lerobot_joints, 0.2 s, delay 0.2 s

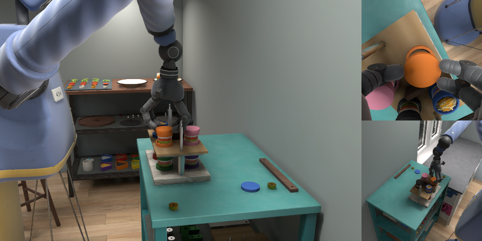R joints 130 34 -114 135 -64 26 39, 511 -105 164, -8 4 -100, -87 48 9, 51, tips 0 -38 162, 15 35 161, -15 35 162. Torso joints 615. Base. Camera 454 -1282 530, 9 96 -27, 100 -9 0
{"j1.pos": 129.6, "j2.pos": 34.4, "j3.pos": -114.0, "j4.pos": 135.2, "j5.pos": -63.9, "j6.pos": 26.2, "j7.pos": 38.8, "grip.pos": 33, "thumb_x.pos": 0.0, "thumb_y.pos": -38.2, "thumb_z.pos": 162.0, "index_x.pos": 15.2, "index_y.pos": 34.8, "index_z.pos": 161.3, "middle_x.pos": -15.2, "middle_y.pos": 34.9, "middle_z.pos": 161.6, "t1.pos": 614.7, "forward.pos": 0.0, "left.pos": 0.0, "turn_left.pos": 0.0}

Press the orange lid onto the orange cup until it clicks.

{"j1.pos": 131.6, "j2.pos": 33.7, "j3.pos": -112.8, "j4.pos": 136.1, "j5.pos": -65.3, "j6.pos": 26.1, "j7.pos": 40.1, "grip.pos": 27, "thumb_x.pos": 0.0, "thumb_y.pos": -36.7, "thumb_z.pos": 159.6, "index_x.pos": 15.2, "index_y.pos": 25.6, "index_z.pos": 159.6, "middle_x.pos": -15.2, "middle_y.pos": 25.8, "middle_z.pos": 159.7, "t1.pos": 614.7, "forward.pos": 0.1, "left.pos": 0.0, "turn_left.pos": 0.0}
